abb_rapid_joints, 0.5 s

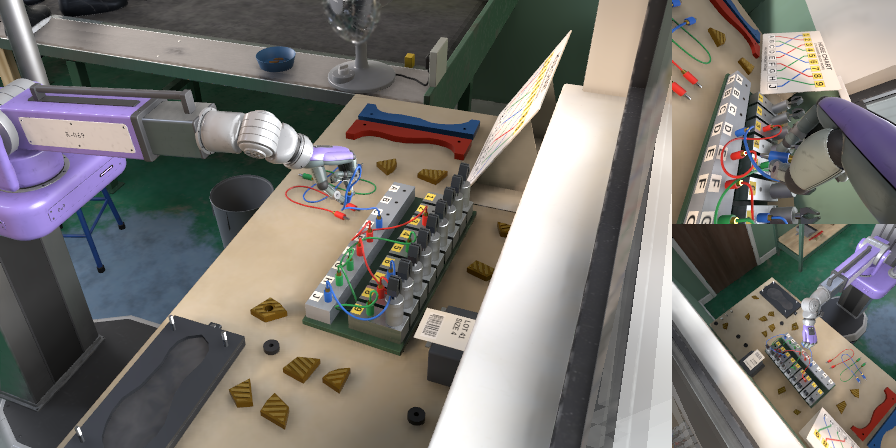R joints -3 96 90 37 -59 -78, 730 132 176, 40 0 -92, 40 90 17, 0, tips 15 35 122, 16 59 122, 7 33 71, -8 29 65, -17 31 57. Torso joints 590. Base. Camera 1186 -884 962, -34 72 -61, 92 40 -4
MoveAbsJ [-2.6,95.7,90.0,36.8,-58.7,-77.6], vmax, fine, tool0;
g_MoveTo 0.0;
Set_thumb [14.8,35.1,122.1];
Set_index [16.2,58.8,121.6];
Set_middle [6.7,33.0,71.3];
Set_ring [-8.1,28.9,64.7];
Set_little [-17.4,30.9,57.4];
Set_torso [589.9];
Set_base [0.0,0.0,0.0];

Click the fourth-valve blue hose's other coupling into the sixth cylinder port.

MoveAbsJ [-2.8,90.5,142.7,38.7,-45.3,-105.7], vmax, fine, tool0;
Set_thumb [17.0,51.3,115.6];
Set_index [19.3,43.2,116.5];
Set_middle [6.7,32.9,70.2];
Set_ring [-8.0,28.9,63.0];
Set_little [-16.9,31.4,57.7];
Set_base [-0.1,0.2,0.0];
